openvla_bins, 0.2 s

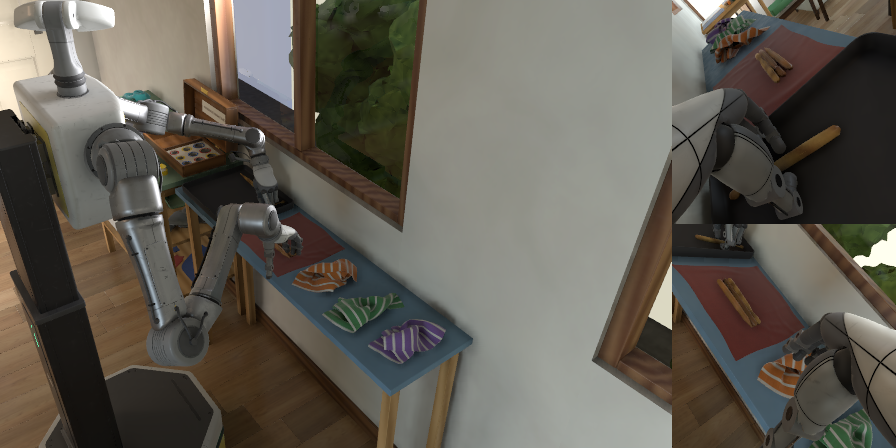R -156 101 1642, -3 83 56, 45 -49 75, 104, tips 9 -10 133, 25 112 135, 6 113 135, -11 113 131. L -249 -58 2096, -3 83 56, -48 -50 72, 13, tips 16 -29 122, 18 -71 123, 6 -47 80, -11 -43 71. Base. Camera 1137, 3 -83 -56

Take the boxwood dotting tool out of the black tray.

128 128 128 128 128 128 255 128 128 128 128 128 128 128 128 128 128 128 128 128 129 128 128 128 128 35 128 128 128 128 128 128 128 128 128 128 128 128 128 128 128
